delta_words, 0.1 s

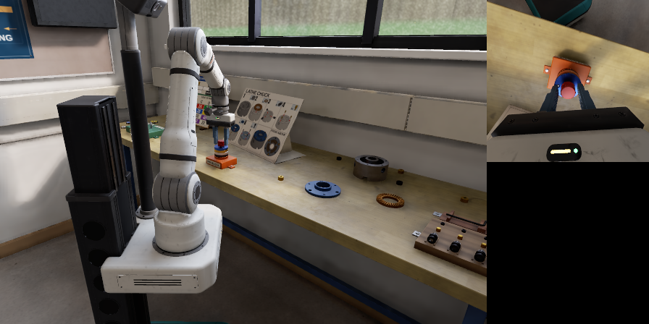R -92 397 1253, 0 100 0, -92 0 39, 37. Base. Camera 1357, 0 36 93, 100 -1 0

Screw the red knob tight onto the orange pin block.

R up 1 cw 3 close 20 B500500500
